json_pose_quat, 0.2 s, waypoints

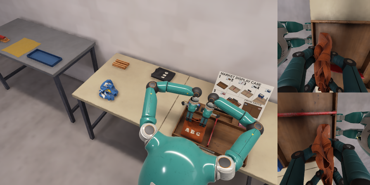R 419 -41 962, -22 3 -97, -98 0 22, 4, tips 0 -12 144, 12 10 145, -12 10 145. L 418 57 964, -22 -4 -97, 98 -1 -22, 5, tips 0 11 144, 12 -11 146, -12 -11 146. Base. Camera -570 -76 2176, 61 35 -71, 49 -87 -1
{"right": {"position": [0.419, -0.041, 0.962], "rotation": [0.067, 0.702, -0.703, -0.090], "gripper": 0.004, "thumb": [0.000, -0.012, 0.144], "index": [0.012, 0.010, 0.145], "middle": [-0.012, 0.010, 0.145]}, "left": {"position": [0.418, 0.057, 0.964], "rotation": [0.066, -0.705, -0.700, 0.092], "gripper": 0.005, "thumb": [0.000, 0.011, 0.144], "index": [0.012, -0.011, 0.146], "middle": [-0.012, -0.011, 0.146]}, "base": [0.000, 0.000, 0.000]}

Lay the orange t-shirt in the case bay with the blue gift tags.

{"right": {"position": [0.437, -0.041, 0.953], "rotation": [0.082, 0.701, -0.700, -0.105], "gripper": 0.000, "thumb": [0.000, -0.004, 0.141], "index": [0.012, 0.004, 0.143], "middle": [-0.012, 0.004, 0.143]}, "left": {"position": [0.436, 0.057, 0.954], "rotation": [0.081, -0.703, -0.699, 0.106], "gripper": 0.000, "thumb": [0.000, 0.004, 0.141], "index": [0.012, -0.005, 0.143], "middle": [-0.012, -0.004, 0.144]}}
